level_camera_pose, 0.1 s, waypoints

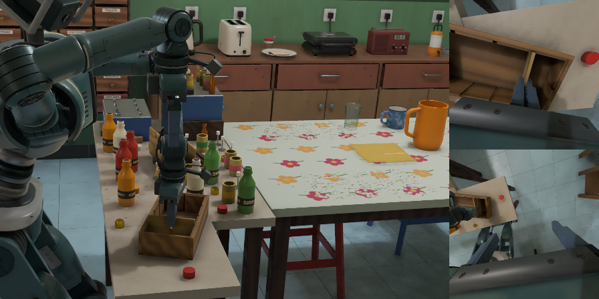R -88 410 1193, 0 100 0, 20 0 -98, 110. L -102 768 1501, -1 100 0, -12 0 -99, 4. Base. Camera 838, 2 35 94, 100 -5 0
R478602548500600500520500402110 L475692625499600500488500401004 B500500500

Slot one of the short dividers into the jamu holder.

L475693625499600500488500401000 B501500500
